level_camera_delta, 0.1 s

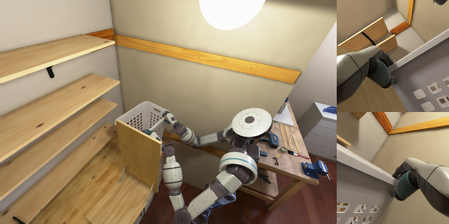R 43 992 1166, -40 63 67, -30 -78 55, 24, tips 17 38 152, 29 81 154, 3 84 157. L -117 993 914, -76 47 44, 40 88 -25, 36, tips 23 -38 153, 30 -93 154, 6 -97 154. Camera 2312, 5 62 79, 100 -8 0

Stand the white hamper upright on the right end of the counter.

R500499499500500501524t504487501i501513501m503510496 L501501499500500500532t498520500i500488500m499485499
